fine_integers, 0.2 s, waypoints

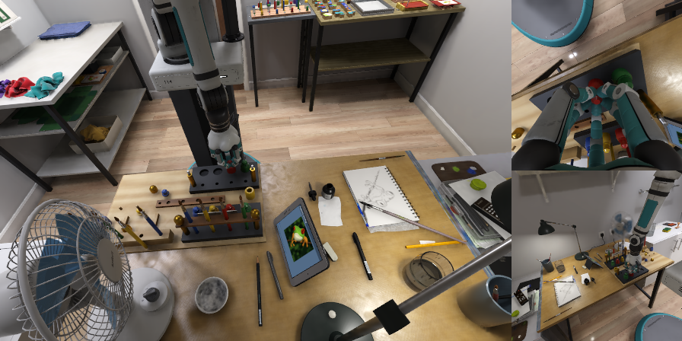R 402 142 71, 5 3 -100, 98 20 5, 11, tips 0 -14 146, 13 -5 146, 8 11 146, -8 10 146, -13 -4 146. Base. Camera 964 244 668, -65 -2 -76, 6 100 -7
40228,14195,7137,19745,24148,792,1073,0,-1359,14553,1303,-459,14605,773,1089,14621,-814,1034,14635,-1312,-430,14575,0,0,0

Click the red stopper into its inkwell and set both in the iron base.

40240,14191,6761,19749,24146,796,862,0,476,13340,-1499,408,12505,-889,-1220,12526,1074,-1272,12439,1386,564,12477,-7,13,0
